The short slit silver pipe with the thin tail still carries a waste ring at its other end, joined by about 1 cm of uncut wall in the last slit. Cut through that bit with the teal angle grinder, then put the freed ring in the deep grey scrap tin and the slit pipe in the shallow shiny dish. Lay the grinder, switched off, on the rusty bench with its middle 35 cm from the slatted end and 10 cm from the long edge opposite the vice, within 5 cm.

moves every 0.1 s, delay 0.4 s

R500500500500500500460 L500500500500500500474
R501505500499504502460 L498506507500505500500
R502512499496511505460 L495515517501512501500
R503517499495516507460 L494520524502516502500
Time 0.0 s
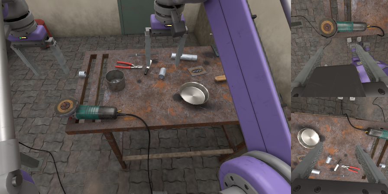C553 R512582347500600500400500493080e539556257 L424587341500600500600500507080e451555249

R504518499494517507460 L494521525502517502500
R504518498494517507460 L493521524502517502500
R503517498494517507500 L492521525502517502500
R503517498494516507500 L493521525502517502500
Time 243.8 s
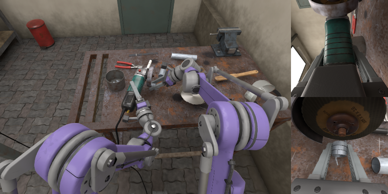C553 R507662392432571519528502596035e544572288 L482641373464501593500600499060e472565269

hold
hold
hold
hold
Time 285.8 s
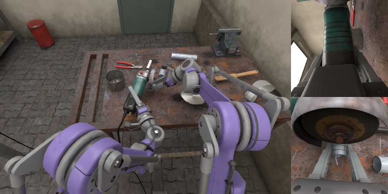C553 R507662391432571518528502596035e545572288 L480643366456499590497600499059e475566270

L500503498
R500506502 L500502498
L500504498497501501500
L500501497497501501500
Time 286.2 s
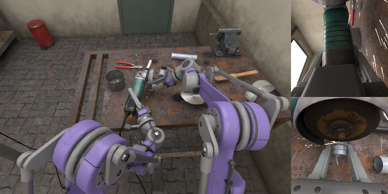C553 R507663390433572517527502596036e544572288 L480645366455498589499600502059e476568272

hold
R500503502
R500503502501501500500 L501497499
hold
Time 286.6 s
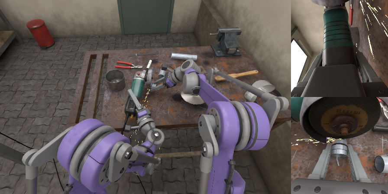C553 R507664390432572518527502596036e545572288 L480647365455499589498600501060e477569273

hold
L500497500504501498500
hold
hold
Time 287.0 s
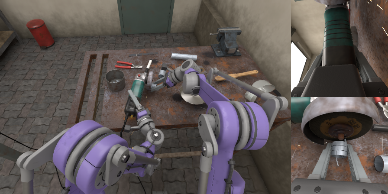C553 R507664391433572518528502596036e545572288 L480647364455501589496600497059e476568272

L500488500
L499480500503501498500
L497483500
L495490500503500499500
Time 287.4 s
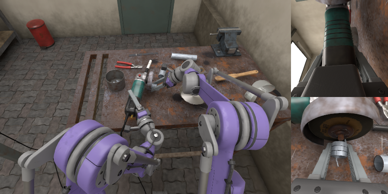C553 R507664391433572518528502596035e545572288 L480647364456500590497600498059e477568272

L497495501
hold
L500497500
hold
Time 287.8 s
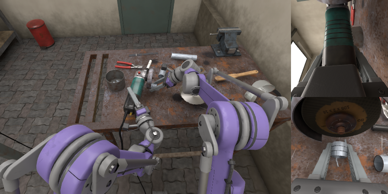C553 R507664391433572518528502596035e545572289 L479642365457500590498600499059e473565268

hold
hold
hold
L500497501
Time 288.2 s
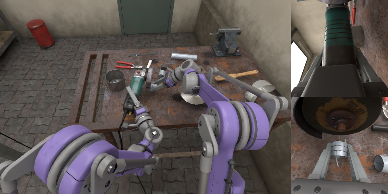C554 R513667391433572518528502596035e550575289 L484645365456500590497600499059e478568268

hold
hold
hold
hold
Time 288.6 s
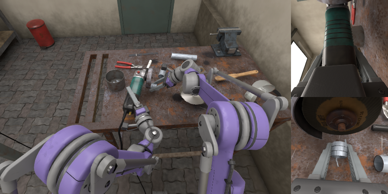C554 R513667391433572518528502596035e550575289 L484645365456500590497600499059e478568268

hold
hold
hold
hold
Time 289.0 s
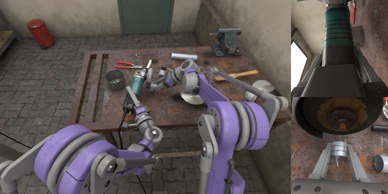C553 R507664391433572518528502596035e544572288 L478641365456500590497600499059e473565268

hold
hold
hold
hold
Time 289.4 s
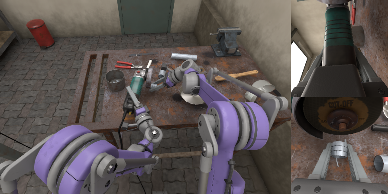C553 R507664391433572518528502596035e544572288 L478641365456500590497600499059e473565268

hold
hold
hold
hold
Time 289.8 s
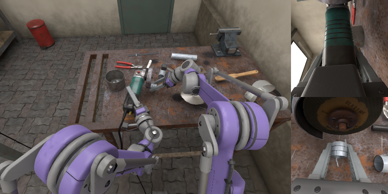C553 R507664391433572518528502596035e544572288 L478641365456500590497600499059e473565268

hold
hold
hold
hold
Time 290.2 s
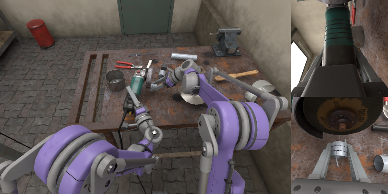C553 R507664391433572518528502596035e544572288 L478641365456500590497600499059e473565268

hold
hold
hold
hold
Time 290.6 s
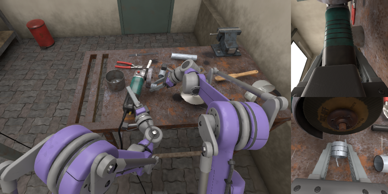C553 R507664391433572518528502596035e544572288 L478641365456500590497600499059e473565268

hold
hold
hold
hold
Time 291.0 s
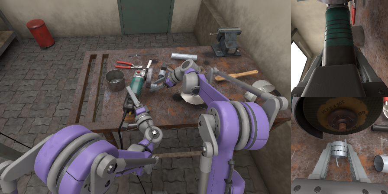C553 R507664391433572518528502596035e544572288 L478641365456500590497600499059e473565268

hold
hold
hold
hold
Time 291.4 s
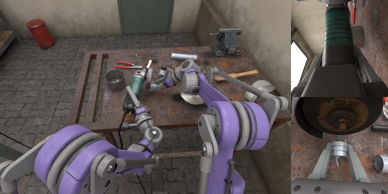C553 R507664391433572518528502596035e544572288 L478641365456500590497600499059e473565268

hold
hold
hold
hold
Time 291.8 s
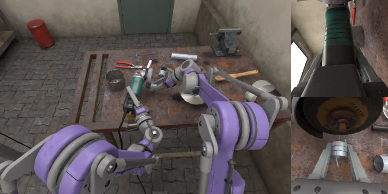C553 R507664391433572518528502596035e544572288 L478641365456500590497600499059e473565268

hold
hold
hold
hold
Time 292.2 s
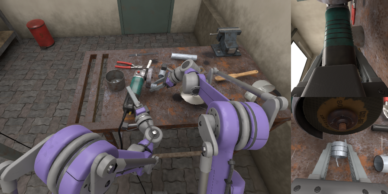C553 R507664391433572518528502596035e544572288 L478641365456500590497600499059e473565268

hold
hold
hold
hold
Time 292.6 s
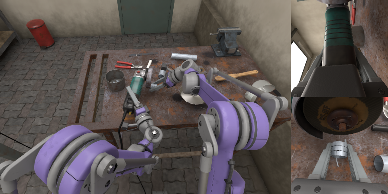C553 R507664391433572518528502596035e544572288 L478641365456500590497600499059e473565268

hold
L500493499
L500490499502500497500
L499493499501500491500
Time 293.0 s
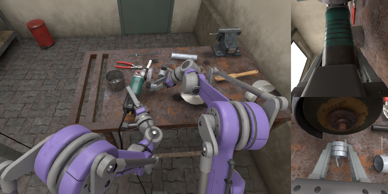C553 R507664391433572518528502596035e544572288 L478641365456500590497600499059e473565268

L499498498499501485500
L499500498498501483500
L498501497498501482500
L499502498498501482500
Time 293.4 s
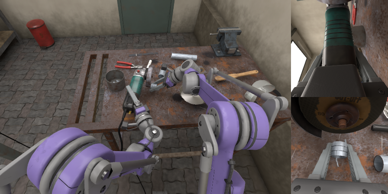C554 R513667391433572518528502596035e550575289 L484643365456501590500600498059e477567266

L500503497498501482500
L500503497498501482500
L499503497498501482500
L500504497498501482500
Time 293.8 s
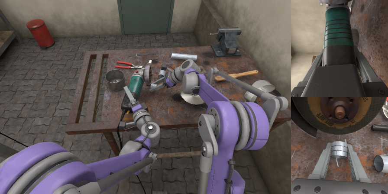C554 R513667391433572518528502596035e550575289 L483644364459517590524597492059e472562258

L501504497498501482500
L501504497498501482500
L501505497498501482500
L501505497498501482500
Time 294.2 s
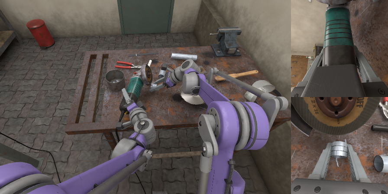C554 R513667391433572518528502596035e550575289 L483647363467533588547587485059e466559250

L501505496498500481500
L501506496498500481500
L501506496498501482500
L502506497498501482500
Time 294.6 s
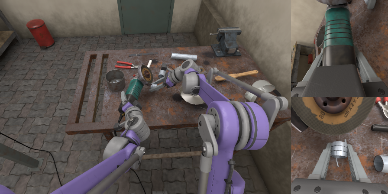C553 R507664391433572518528502596035e544572288 L478648362478546586567571479059e456554244

L502506497499500482500
L501507497499500482500
L501507496498500482500
L501507496498500482500
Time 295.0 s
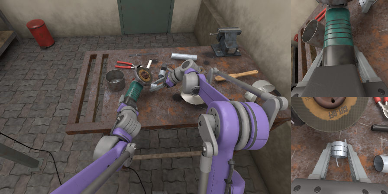C553 R507664391433572518528502596035e544572288 L478652361493557582583549473059e454553239

L501508497499500482500
L501508497499500482500
L502507497498500484500
L501505497500500490500
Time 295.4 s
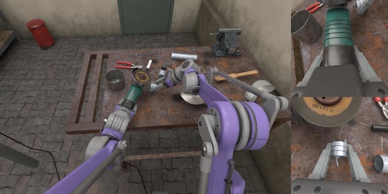C553 R507664391433572518528502596035e545572288 L479657359509562578592525470059e454553239

L501503498
hold
L501500501500500500511
hold
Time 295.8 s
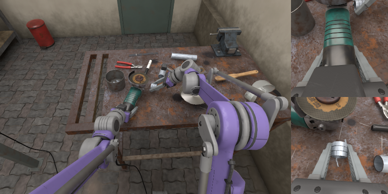C553 R507664391433572518528502596035e545572288 L480662358524563574595501469059e455554243

hold
L500500499
L501500500
L502500504498500501500
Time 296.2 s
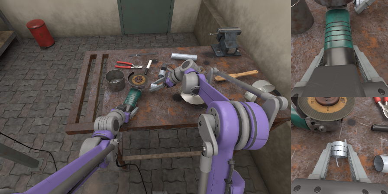C553 R507664391433572518528502596035e544572289 L480663359524564573595500469070e455554245

L503500509496500502500
L503500512497500501500
L504500513
L503500511504500499500
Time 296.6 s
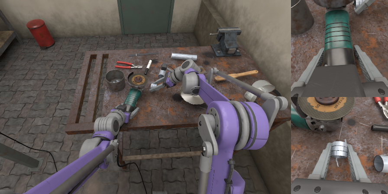C553 R507664391433572518528502596035e544572289 L480663359524563574595500469070e455554245

L502500507507500498500
L501499503505500498500
hold
hold
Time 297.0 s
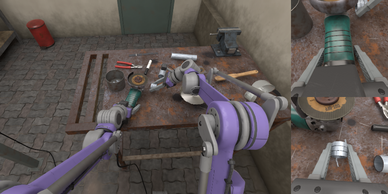C553 R507664391433572518528502596035e544572289 L481663364523565572595500469070e455555248

L500501500500500500460
L500501500500500500460
L500500501500500500460
L500500500500500500460
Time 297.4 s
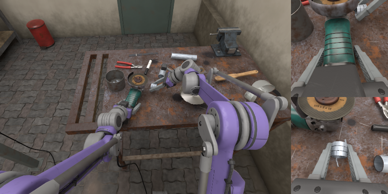C553 R507664391433572518528502596035e544572289 L482663365524560576595500469070e456555250

L500500500500500500490
L500500500500500500490
L500500500500500500490
hold
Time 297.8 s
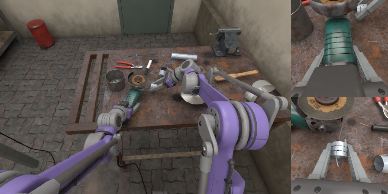C553 R507664391433572518528502596035e545572289 L482663365524560576595500469060e456556250

hold
hold
hold
hold
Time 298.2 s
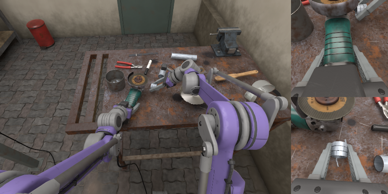C553 R507664391433572518528502596035e544572289 L482663365524560576595500469060e456556250

hold
L500500501
L500501501
hold
